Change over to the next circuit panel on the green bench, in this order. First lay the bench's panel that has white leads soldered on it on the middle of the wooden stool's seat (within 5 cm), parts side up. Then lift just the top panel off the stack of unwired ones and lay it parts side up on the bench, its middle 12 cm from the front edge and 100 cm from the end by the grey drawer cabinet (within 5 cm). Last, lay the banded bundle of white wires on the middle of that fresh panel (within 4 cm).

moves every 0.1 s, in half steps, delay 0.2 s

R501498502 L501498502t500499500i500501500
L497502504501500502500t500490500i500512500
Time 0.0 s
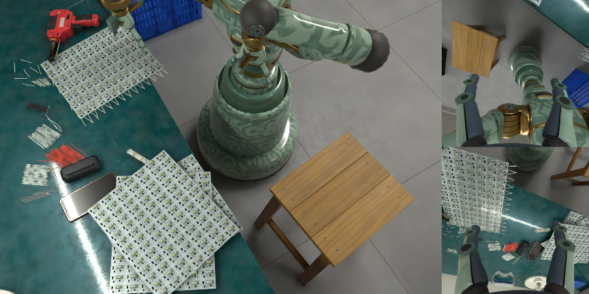C565 R442687411500600500582500443083t500451596i500549597e431660471 L516675377500600500418500557083t500550596i500451597e574655379

L489508506505500504500t500488500
L478518510509500509500t500489500i500511500
L467530514515502515500t500492500i500510500e486524474
L454540516518502520500t500494500i500511500
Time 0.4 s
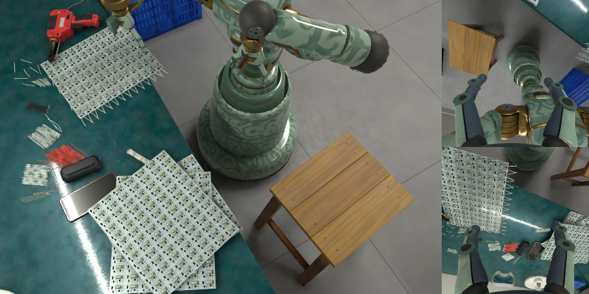C565 R442687411500600500582500443083t500451596i500549597e431660471 L513677378497600504418495557064t500538597i500463597e573656378

L446548518522502524500t500495500i500511500
L442552523526502527500t500495500i500511500
L444554522526502527500t500494500i500505500
L449552524526502527500t500493500i500505500
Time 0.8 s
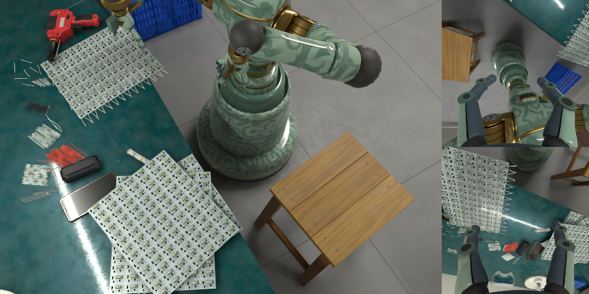C565 R442687411500600500582500443083t500451596i500549597e431660471 L501687382481596520422473556045t500531597i500475597e571663372

L454552523524500528500t500492500
L457552526524500528500t500499499i500508498
L462552526524502528500t500490497i500519493
L466552526523502529500t500497500i500499500e497540481
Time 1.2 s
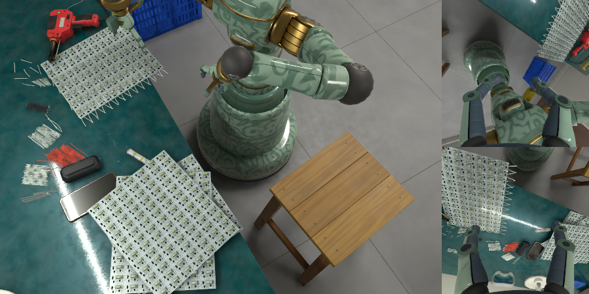C565 R442687411500600500582500443083t500451596i500549597e431660471 L490699387463585537430448549032t500523597i500480597e569671367

L468552525523500529500
L473552526521500530500t500502501
L476554527521500530500
L480554529521498530500
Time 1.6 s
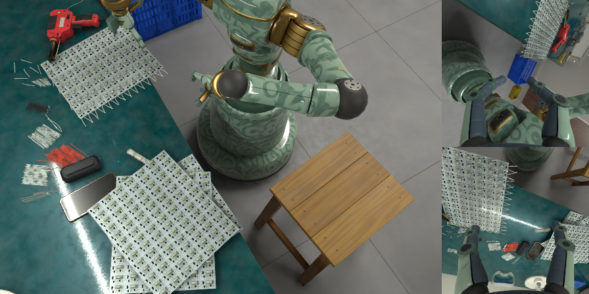C565 R442687411500600500582500443083t500451596i500549597e430660471 L483710393447568551444427539028t500520596i500481597e569681363

L482554530522498531500
L485554531520496532500
L484554534519494531500
L484554536516492530500
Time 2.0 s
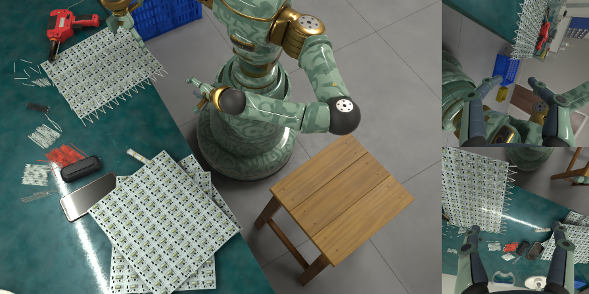C565 R442687411500600500582500443083t500450596i500549597e430660471 L478721399433545559462411525030t500521596i500480597e569695360

L486554540516490530500
L484552545516488530500
L481550549515484526500
L480546550514478525500
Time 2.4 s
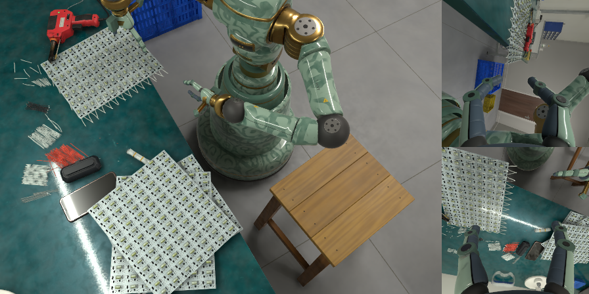C565 R442687411500600500582500443083t500451596i500549597e430660471 L475733407421521558482402511030t500521596i500480597e567713361

L476542552512474521500
L474536553510472518500e464578529
L474528553507470517500
L478522551505466513500
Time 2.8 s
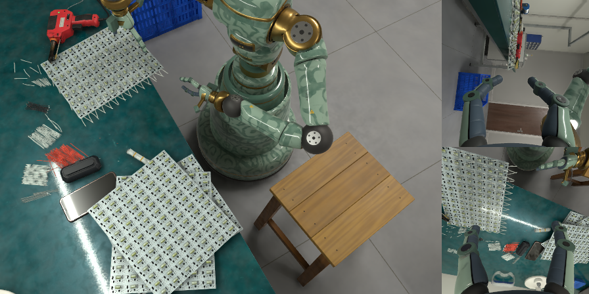C565 R442687411500600500582500443083t500451596i500549597e431660471 L469742418410503544497400501030t500521596i500480597e561731366

L480514550502466512500
L483510548501466511500
L486506544500466509500
L487504539501470506500
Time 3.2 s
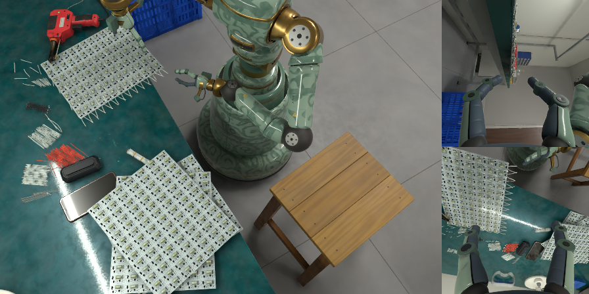C565 R442687411500600500582500443083t500450596i500549597e431660471 L464745428402493520507400499030t500521596i500480597e552745376

L490502531500476504500
L495500519499484503500
L498500508
hold
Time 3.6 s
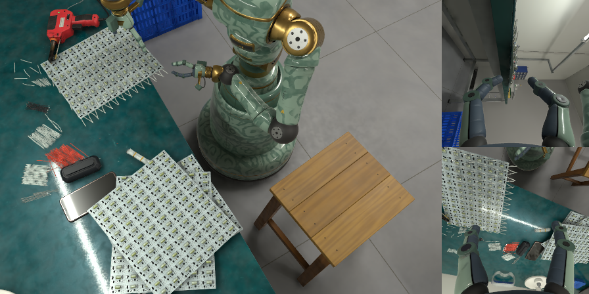C565 R441687411500600500582500443083t500450596i500549597e431660471 L462746434401490503510401500030t500521596i500480597e546754386

hold
L503498501
hold
L503498501
L503498501
hold
L503498501
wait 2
L494498501
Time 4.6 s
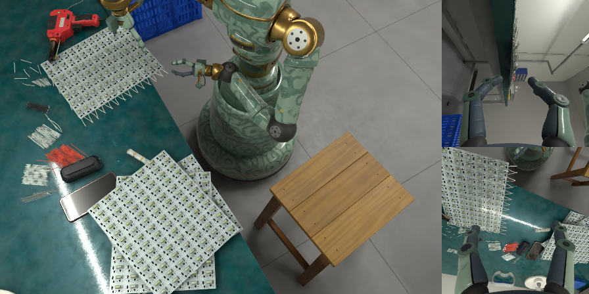C565 R442687411500600500582500443083t500450596i500549597e431660471 L462746435401490502510401500030t500521596i500480597e546754386

L485496502
L475496500
L464496501t500499500i500502500
L455496502t500495499i500508498
L453496501t500499500i500501500
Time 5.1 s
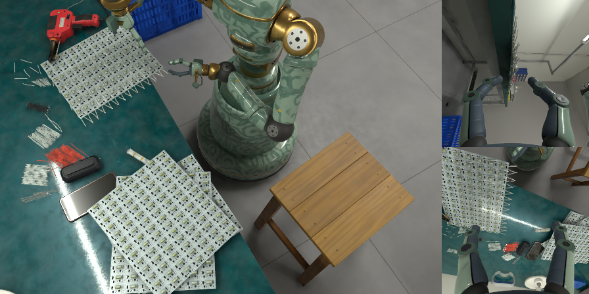C565 R442687411500600500582500443083t500450596i500549597e431660471 L458746435401490502510401500030t500521596i500480597e541754387

L454496500t500495499i500508498
L457498501t500496501i500503501
L464498501i500504501e467492507
L473498501t500496501i500503501e474492503
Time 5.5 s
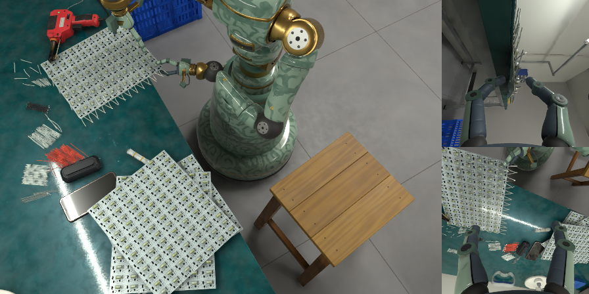C565 R441687411500600500582500443083t500451596i500549597e431660471 L447745435401490502510401500020t500516596i500485596e533753389

L487498501t500495500i500505500e485496502
Lt500494500i500505500e496498500
Lt500494500i500505500
Lt500494500i500505500
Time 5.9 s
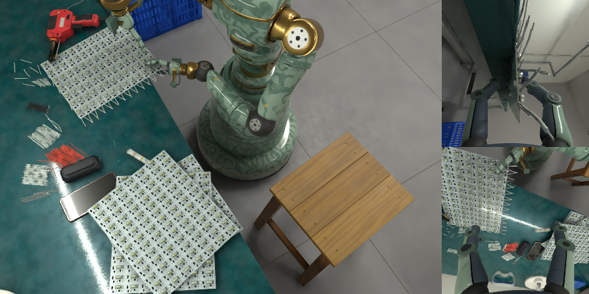C565 R441687411500600500582500443083t500451596i500549597e431660471 L442745435401490502510401500010t500511597i500490597e530752390

Lt500494500i500506500
L507498501501500502500t500495497i500508496
L514496501500500504500t500488493i500518489
L525494500499500507500t500485490i500524484
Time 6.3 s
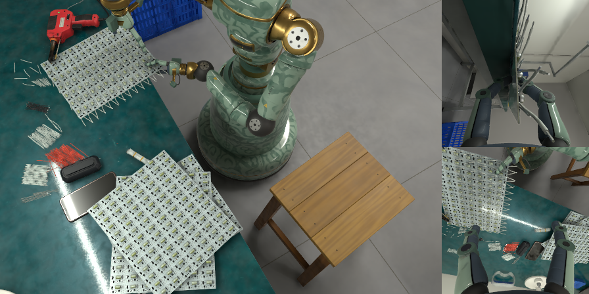C565 R441687411500600500582500443083t500450596i500549597e431660471 L442745435401490502510401500002t500506598i500492598e530752390

L534492500500500509500t500485491i500524484
L540486498501498511500t500488492i500520487
L543478495501496513500t500489493i500518489
L538468490499494514500t500490494i500516491
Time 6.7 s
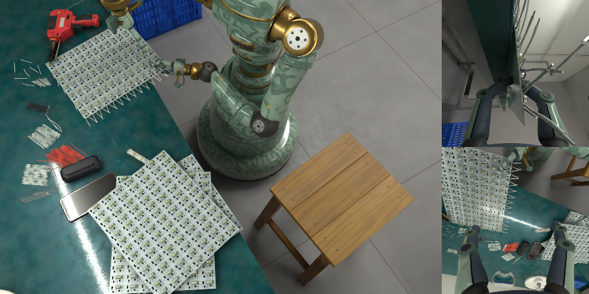C565 R441687411500600500582500443083t500451596i500549597e431660471 L447744435401485502515401500000t500503595i500495596e535754389

L532456487499492514500t500488493i500517490
L523446483501488513500t500485491i500521487
L518442479500486512500t500483489i500525483
L513446482500488512500t500481487i500529479e492490490
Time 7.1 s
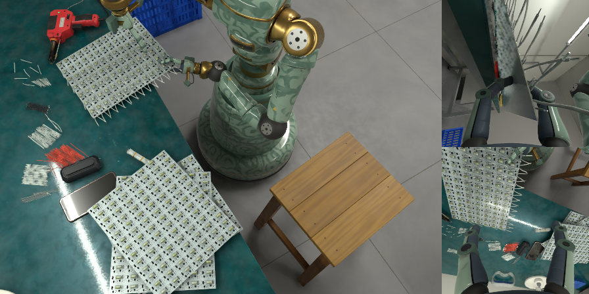C565 R441687411500600500582500443083t500451596i500549597e431660471 L455737432403476497524403501000t500504596i500493596e539754388

L510454485500490512500t500480484i500532475
L507472492t500478482i500533471
Li500533473
Lt500479483
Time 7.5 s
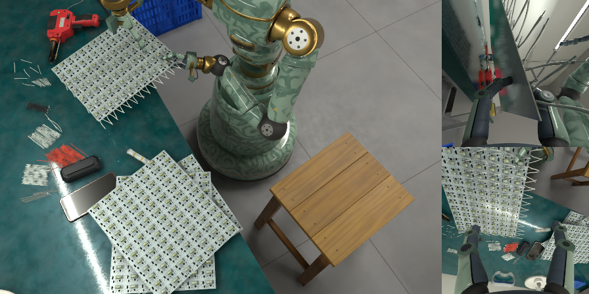C565 R441687411500600500582500443083t500451596i500549597e431660471 L457727428405470489530405504000t500503595i500493595e538753387

hold
hold
L506498494499496503500
L510496485499490503500
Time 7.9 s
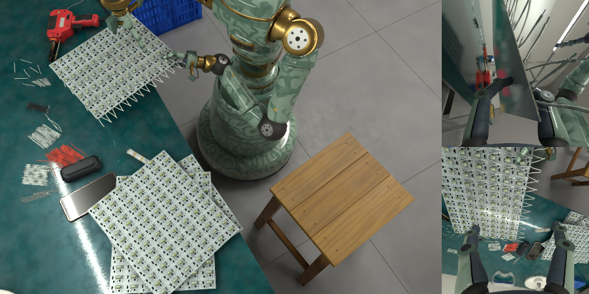C565 R441687411500600500582500443083t500450596i500549597e431660471 L457727428405470489530405504000t500503595i500493595e538753387

L518496470499482503500
L524496457500476504500
L531498444500468504500
L536498437499464503500
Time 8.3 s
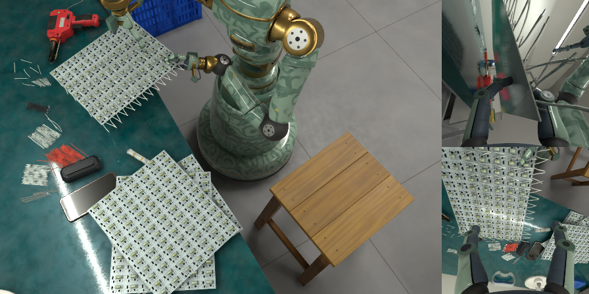C565 R441687411500600500582500443083t500450596i500549597e431660471 L459727423407470480529404507000t500503595i500493595e542754387

L540496432499462503500
L541496429499462503500e533496489
L541496429500462504500
L543496428499462503500
